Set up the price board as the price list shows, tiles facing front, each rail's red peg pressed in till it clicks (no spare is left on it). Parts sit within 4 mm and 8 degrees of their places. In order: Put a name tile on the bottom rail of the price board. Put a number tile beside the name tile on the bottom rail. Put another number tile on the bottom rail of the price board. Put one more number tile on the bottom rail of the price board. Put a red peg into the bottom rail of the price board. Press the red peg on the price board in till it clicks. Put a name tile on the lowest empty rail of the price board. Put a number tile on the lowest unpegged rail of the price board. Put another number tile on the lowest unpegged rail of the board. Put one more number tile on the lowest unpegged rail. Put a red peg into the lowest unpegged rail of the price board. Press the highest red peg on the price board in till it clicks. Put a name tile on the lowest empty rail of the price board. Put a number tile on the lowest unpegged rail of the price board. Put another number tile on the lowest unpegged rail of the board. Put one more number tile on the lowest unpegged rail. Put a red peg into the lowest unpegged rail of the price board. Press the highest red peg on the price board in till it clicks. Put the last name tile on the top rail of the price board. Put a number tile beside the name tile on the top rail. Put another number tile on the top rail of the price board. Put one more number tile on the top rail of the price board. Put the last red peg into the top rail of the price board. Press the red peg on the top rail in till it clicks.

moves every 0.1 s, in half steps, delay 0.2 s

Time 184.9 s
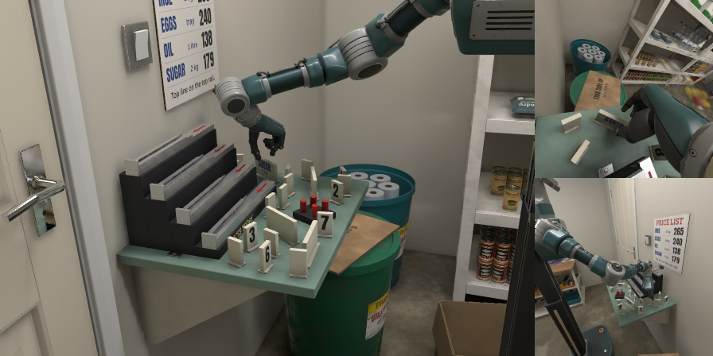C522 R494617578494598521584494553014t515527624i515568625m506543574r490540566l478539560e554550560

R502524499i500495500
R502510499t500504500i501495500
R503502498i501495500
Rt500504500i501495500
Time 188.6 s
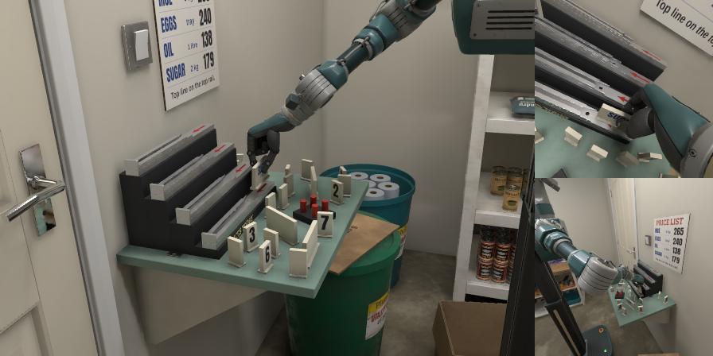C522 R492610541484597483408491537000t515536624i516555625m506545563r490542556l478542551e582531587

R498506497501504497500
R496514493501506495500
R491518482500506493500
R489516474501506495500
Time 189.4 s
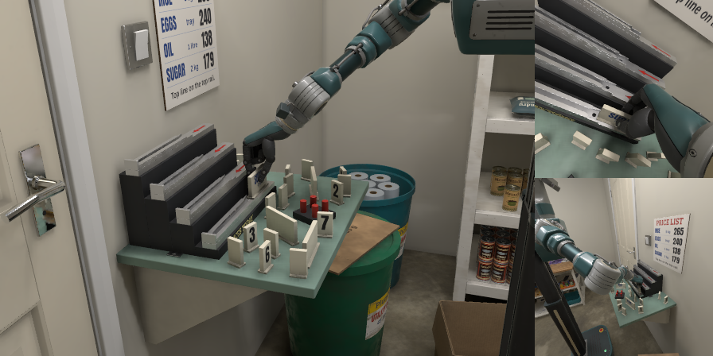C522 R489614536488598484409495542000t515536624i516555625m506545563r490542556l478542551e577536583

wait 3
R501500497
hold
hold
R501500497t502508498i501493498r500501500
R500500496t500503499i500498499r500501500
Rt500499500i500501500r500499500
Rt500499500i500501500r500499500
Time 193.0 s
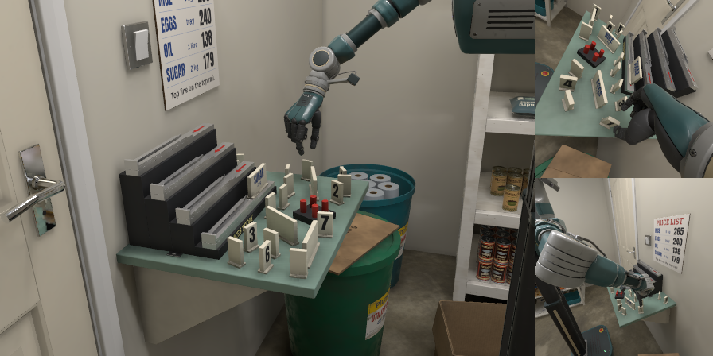C522 R522612573502600502436503423020t515523624i515571625m506543574r490540566l479539560e598512595

hold
hold
hold
R501512497t500504500i500495500
R501526497501498502500
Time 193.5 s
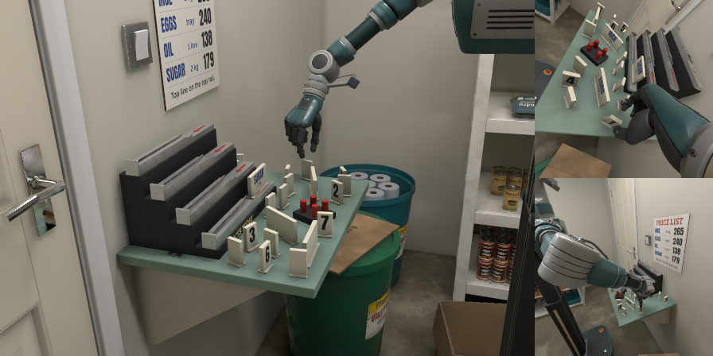C522 R522612573502600503436503423020t515523624i515571625m506543574r490540566l479539560e598512595

R501540497t500504500i500495500
R500542500t500503500i500495500
R501536497t500503500i500495500
R501524497t500503500i500495500
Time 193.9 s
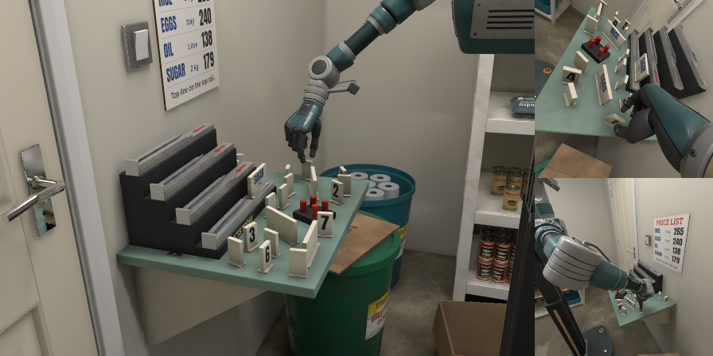C522 R522618573501600503437503422013t515527624i515566625m506543574r490540566l479539560e595516594

Rt500503500i500495500
Rt500504500i501495500
R502498499i501495500
Rt500504500i501494500
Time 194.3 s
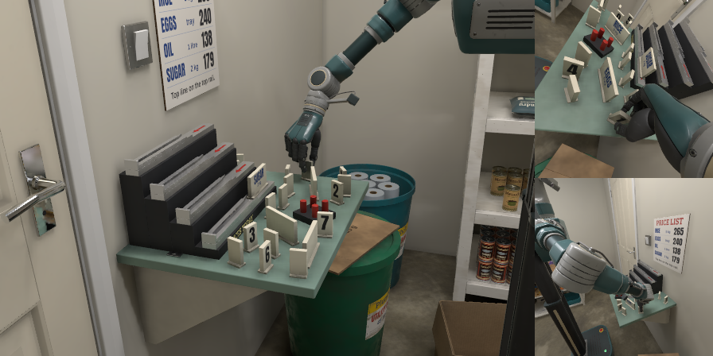C522 R522623573501600503437503422007t515530624i515560626m506543574r490540566l479539560e594518593

Rt500504500i500495500
Ri500494500
Rt500501500i500497499
R501496497t500505498i501493497m500500499r500500499l500501499
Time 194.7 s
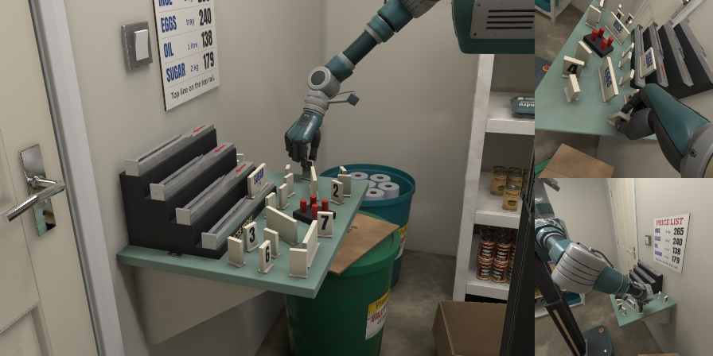C522 R522623574501600503437503423001t515533624i516555626m506543574r490540566l479539560e594518593

R501484497t501510497i502490496m500500497r500500497l501500497
R500464496500502500500t501512496i502489496
R491442489498514501500m500500497r500500497l501500497
R481430481497528502500m500500497r500500497l501500497
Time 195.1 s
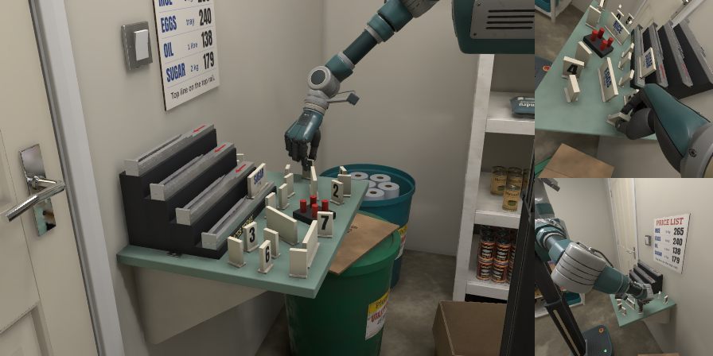C522 R522621574501600503437503423000t515534624i516553625m506543572r490540564l479539558e595516594

R474440473498538504500i502489496m500500497e514462508
R472458473498542504500m500500497r500500497l500500498e499466505
R472470473498544504500m500500497r500501497l500500498
R474476476498540504500
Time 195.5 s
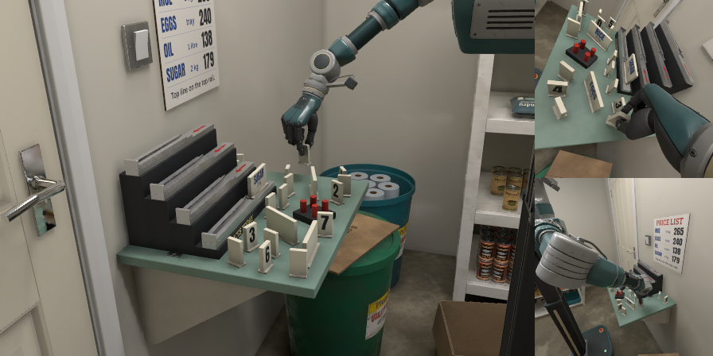C522 R518609570500600501423501437000t515535624i517554626m506543568r490540561l479539555e598509595

R478484476498534504500m500500497r500501497l500501498
R484488477498528504500e496496500
R485490476498526504500e506516499
R486492478499526503500t502510497m500501498r500501499l500501499e515526498
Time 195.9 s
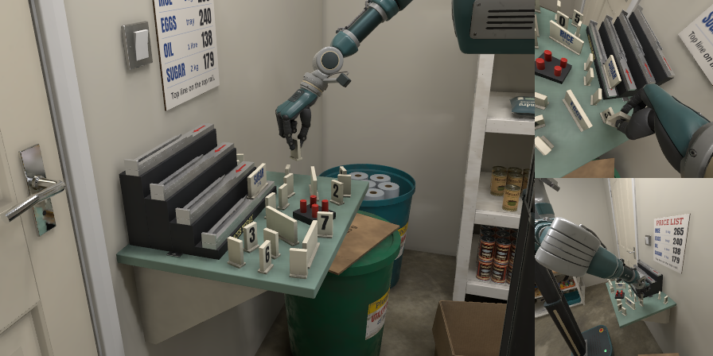C522 R512605566497600500409498459000t515535624i517554626m506544565r490541558l479540553e595505595

R483492480499528503500e514534496
R478496479500536504500e510542494
R470502474499546505500m500501499r499501499l500501499e498554489
R464504468500552507500
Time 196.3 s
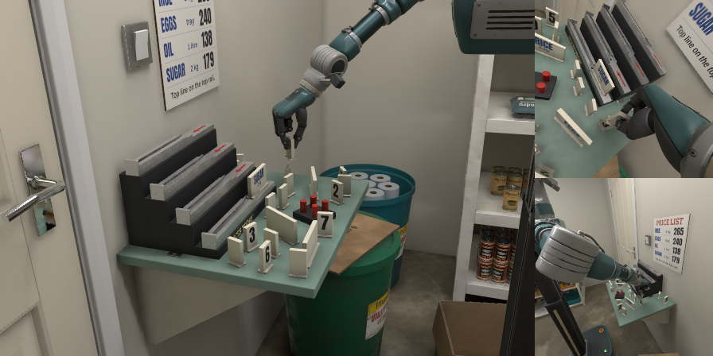C522 R509603562495600499403495477000t515535624i517554626m506544563r490542557l478541552e598512595

R458512462501560509500
R453520458502566511500
R465528465502552508500
R480530479503532505500
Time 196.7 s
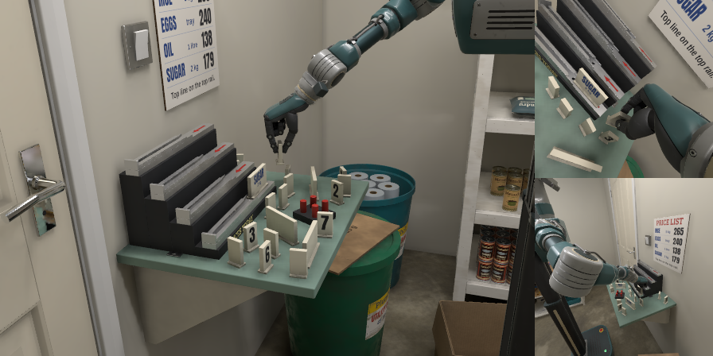C522 R501605556491600502402491515000t515535624i517554626m506545562r490542556l478542551e592526590

R493520492501514502500
R500508496
hold
hold
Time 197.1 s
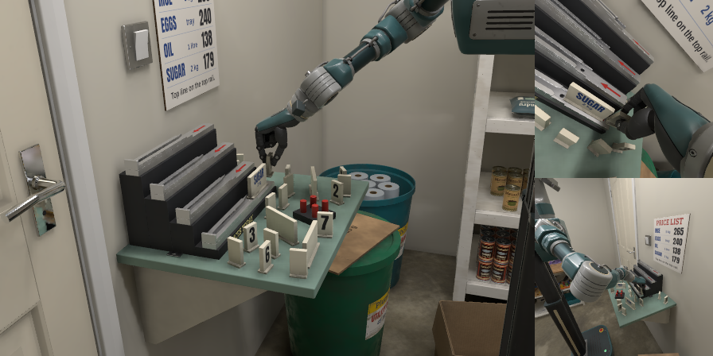C522 R497610553489599504407488535000t515535624i517554626m506545562r490542556l478542551e588533587

hold
R498508497499504498500
R494516494497510495500
R490518483496512493500
R485514472497510495500e468516486
